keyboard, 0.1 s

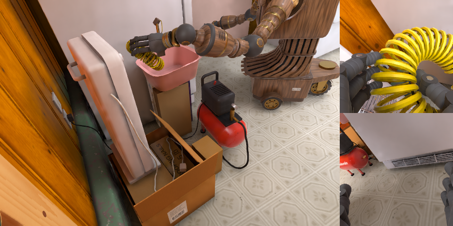R 214 799 1845, -53 24 -81, -72 39 58, 126, tips 0 -75 145, 23 74 147, 0 74 147, -23 74 147. L -186 376 855, -88 31 35, 47 57 68, 46, tips 0 33 145, 23 -29 146, 0 -31 147, -23 -27 146. Camera 1099, -8 66 75, 99 13 0

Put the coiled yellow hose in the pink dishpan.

L> a1 r5 w23 k3 e1 j1 x15
